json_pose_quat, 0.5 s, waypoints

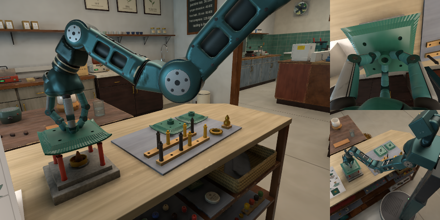R 613 72 162, 0 0 -100, -93 -37 0, 25, tips 0 -21 152, 18 10 152, -18 10 152. Base. Camera 164 429 360, 40 -87 -30, -91 -40 -4
{"arm": {"position": [0.613, 0.072, 0.162], "rotation": [0.000, -0.827, 0.562, 0.000], "gripper": 0.025, "thumb": [0.000, -0.021, 0.152], "index": [0.018, 0.010, 0.152], "middle": [-0.018, 0.010, 0.152]}, "base": [0.000, 0.000, 0.000]}

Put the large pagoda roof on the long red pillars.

{"arm": {"position": [0.612, 0.072, 0.148], "rotation": [0.001, -0.827, 0.562, -0.001], "gripper": 0.010, "thumb": [0.000, -0.002, 0.141], "index": [-0.008, -0.005, 0.135], "middle": [0.009, -0.005, 0.135]}}
